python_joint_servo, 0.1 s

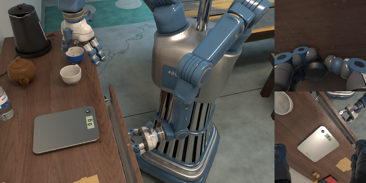R joints -1 28 -3 88 -20 65 -83, 510 -247 486, 0 0 -100, 0 100 0, 115, tips 0 -72 116, 15 70 117, -15 70 117. L joints -10 110 -19 77 -29 -88 87, 498 -82 91, 71 -71 -7, -71 -71 0, 14, tips 0 18 106, 17 -14 108, -17 -23 109. Torso joints 195. Camera 1005 245 919, -65 -37 -67, -49 87 -1
right.servo_j([-0.022, 0.481, -0.059, 1.533, -0.356, 1.142, -1.450])
right.gripper.move(0.115)
right.move_thumb(0.000, -0.072, 0.116)
right.move_index(0.015, 0.070, 0.117)
right.move_middle(-0.015, 0.070, 0.117)
left.servo_j([-0.172, 1.923, -0.324, 1.352, -0.508, -1.535, 1.512])
left.gripper.move(0.014)
left.move_thumb(0.000, 0.018, 0.106)
left.move_index(0.017, -0.014, 0.108)
left.move_middle(-0.017, -0.023, 0.109)
torso.move(0.195)

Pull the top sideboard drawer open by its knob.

right.servo_j([-0.025, 0.479, -0.060, 1.538, -0.357, 1.141, -1.446])
left.servo_j([-0.126, 1.909, -0.361, 1.494, -0.543, -1.673, 1.466])
left.gripper.move(0.000)
left.move_thumb(0.000, 0.007, 0.098)
left.move_index(0.016, -0.006, 0.103)
left.move_middle(-0.015, -0.012, 0.103)
